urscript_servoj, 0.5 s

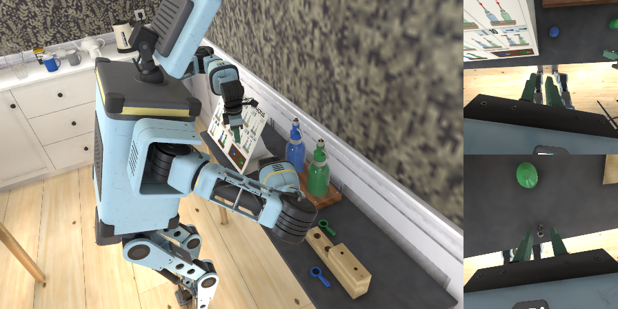R joints 86 49 -98 121 61 -76 77, 358 -205 44, 0 -1 -100, -1 -100 1, 34. L joints 111 25 -94 122 88 -88 80, 356 62 219, 0 1 -100, -29 -96 -1, 20. Torso joints 451. Base. Camera -20 -923 941, 26 75 -61, 91 -40 -11
servoj([1.4967, 0.8540, -1.7157, 2.1089, 1.0577, -1.3344, 1.3520]) # right
rq_move(176) # right
servoj([1.9345, 0.4433, -1.6360, 2.1322, 1.5291, -1.5278, 1.3946]) # left
rq_move(209) # left
set_torso([0.451])
set_base([0.000, 0.000, 0.0000])

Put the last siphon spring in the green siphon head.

rq_move(255) # right
